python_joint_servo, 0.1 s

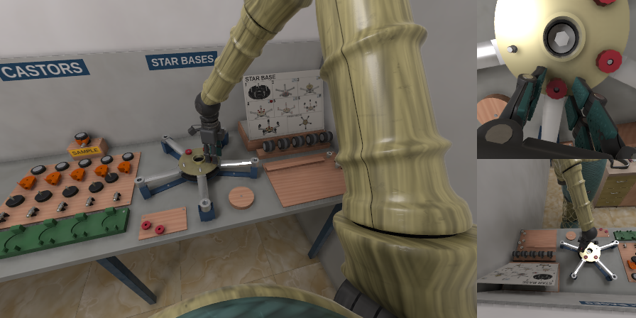R joints 140 11 13 106 -27 -39 153, 729 -187 100, 0 0 -100, 79 -61 0, 40. Torso joints 576. Base. Head -24 42. Camera 127 -34 624, 68 -30 -66, -40 -91 0
arm.servo_j([2.444, 0.188, 0.230, 1.855, -0.479, -0.675, 2.672])
arm.gripper.move(0.040)
torso.move(0.576)
base.move(0.000, 0.000, 0.000)
head.move(-0.417, 0.725)

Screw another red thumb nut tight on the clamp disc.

arm.servo_j([2.427, 0.255, 0.293, 1.849, -0.601, -0.727, 2.437])
head.move(-0.415, 0.725)
